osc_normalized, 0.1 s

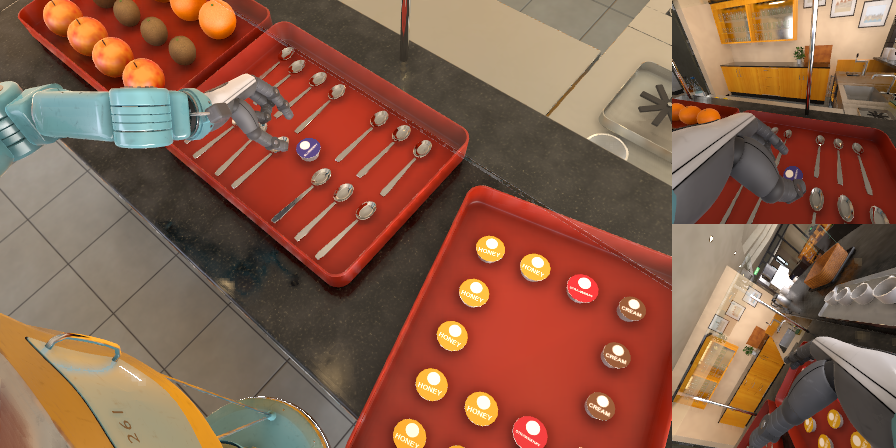R 337 -385 247, 54 84 8, 82 -49 -30, 96, tips 15 -12 123, 21 106 124, 4 106 125. L 522 138 117, 35 -49 -79, -79 -61 2, 28, tips 15 -16 124, 16 -75 125, 6 -44 73. Camera 263 -276 720, 28 36 -89, 67 -74 -9

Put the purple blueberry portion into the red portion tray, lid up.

[0.000, 0.000, 0.000, 0.000, 0.000, 0.000, -1.00, 0.000, 0.000, 0.000, 0.000, 0.000, 0.000, 0.000, 0.000, 0.000, 0.038, 0.004, -0.093, 0.065, 0.021, -0.018, 0.28, 0.000, 0.000, 0.000, 0.000, 0.000, 0.000, 0.000, 0.000, 0.000]
